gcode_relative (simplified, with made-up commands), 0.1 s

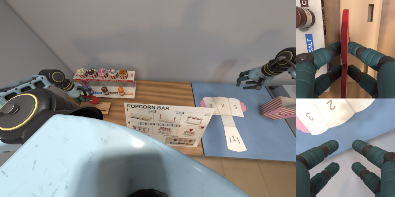R 648 -289 240, 26 -1 -97, 11 99 2, 17, tips 19 -17 131, 19 17 131, -19 17 131, -19 -17 131. L 208 517 122, 14 -13 -98, -92 -39 -7, 0, tips 19 8 130, 19 -8 131, -19 -9 128, -19 8 128. Base. Head 27 62. Camera 110 31 682, 42 22 -88, 46 -89 0

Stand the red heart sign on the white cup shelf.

T1 G91 G1 X0.0 Y0.0 Z0.0 A0.0 B0.0 C0.0 S17.8
T2 G91 G1 X1.3 Y-0.3 Z17.8 A0.0 B0.0 C0.0 S0.0
